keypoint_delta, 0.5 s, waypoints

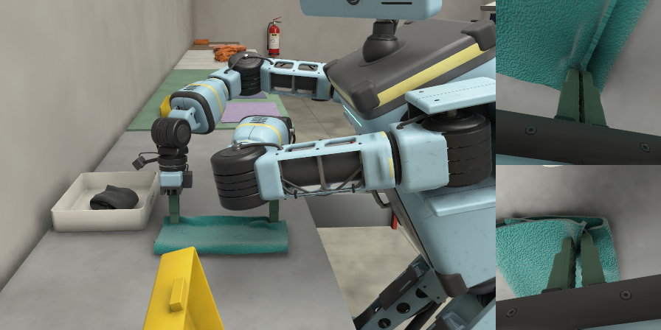R -179 497 1007, 0 99 -12, -3 12 99, 8. L 60 494 1005, 0 99 -11, -4 11 99, 2. Base. Camera 1330, 0 34 94, 100 1 0

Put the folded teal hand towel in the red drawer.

R500503502499502504499500495 L500505505501500496500501505 B500500500
